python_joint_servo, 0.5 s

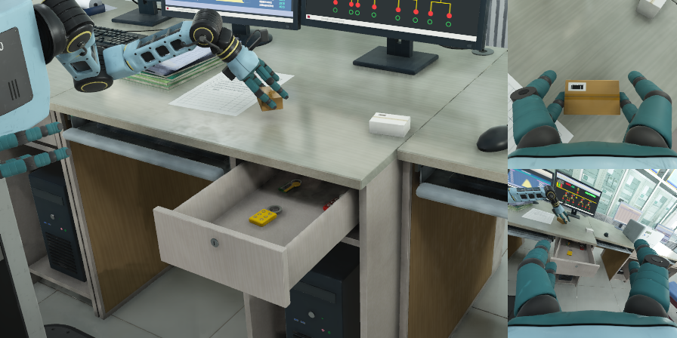R joints 2 49 4 131 121 -57 19, 387 -105 399, 18 98 -7, 92 -14 36, 112, tips 19 -66 131, 19 66 131, -19 66 131, -19 -66 131. L joints -42 31 61 124 -139 74 -67, 296 625 203, 46 45 -77, 70 -72 0, 98, tips 19 57 131, 19 -57 131, -19 -46 133, -19 45 133. Torso joints 588. Camera 1237 -691 841, -54 70 -46, 81 58 -7
right.servo_j([0.039, 0.850, 0.078, 2.290, 2.115, -0.995, 0.340])
right.gripper.move(0.112)
right.move_thumb(0.019, -0.066, 0.131)
right.move_index(0.019, 0.066, 0.131)
right.move_middle(-0.019, 0.066, 0.131)
right.move_ring(-0.019, -0.066, 0.131)
left.servo_j([-0.737, 0.549, 1.066, 2.162, -2.432, 1.296, -1.177])
left.gripper.move(0.098)
left.move_thumb(0.019, 0.057, 0.131)
left.move_index(0.019, -0.057, 0.131)
left.move_middle(-0.019, -0.046, 0.133)
left.move_ring(-0.019, 0.045, 0.133)
torso.move(0.588)

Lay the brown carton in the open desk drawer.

right.servo_j([0.037, 0.849, 0.079, 2.290, 2.115, -0.995, 0.338])
left.servo_j([-0.501, 0.788, 0.604, 2.338, -2.718, 1.595, -0.627])
left.move_middle(-0.019, -0.028, 0.133)
left.move_ring(-0.019, 0.028, 0.133)
